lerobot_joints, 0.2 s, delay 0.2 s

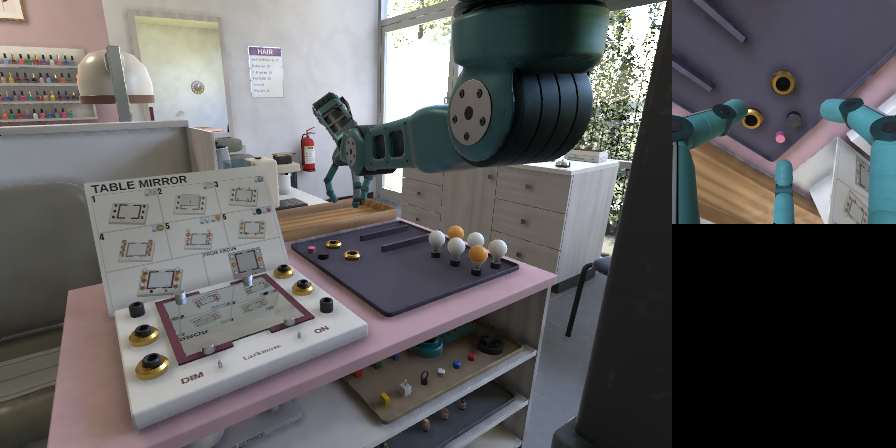R joints 11 72 41 -37 -94 -121, 673 -181 178, 0 0 -100, -20 98 0, 75, tips 0 -46 152, 40 23 153, -40 23 153. Torso joints 639. Base. Camera -177 359 427, 82 -48 -30, -51 -86 -2
{"j1.pos": 10.9, "j2.pos": 71.7, "j3.pos": 41.0, "j4.pos": -36.7, "j5.pos": -94.1, "j6.pos": -121.4, "grip.pos": 51, "thumb_x.pos": 0.0, "thumb_y.pos": -45.8, "thumb_z.pos": 152.4, "index_x.pos": 39.7, "index_y.pos": 22.9, "index_z.pos": 152.6, "middle_x.pos": -39.6, "middle_y.pos": 22.9, "middle_z.pos": 152.6, "t1.pos": 639.4, "forward.pos": 0.0, "left.pos": 0.0, "turn_left.pos": 0.0}

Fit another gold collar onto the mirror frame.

{"j1.pos": 10.9, "j2.pos": 71.8, "j3.pos": 41.2, "j4.pos": -36.7, "j5.pos": -94.3, "j6.pos": -121.5, "grip.pos": 50, "thumb_x.pos": 0.0, "thumb_y.pos": -45.9, "thumb_z.pos": 152.9, "index_x.pos": 39.8, "index_y.pos": 22.5, "index_z.pos": 152.6, "middle_x.pos": -39.4, "middle_y.pos": 22.8, "middle_z.pos": 152.8, "t1.pos": 594.4, "forward.pos": 0.0, "left.pos": 0.0, "turn_left.pos": 0.0}
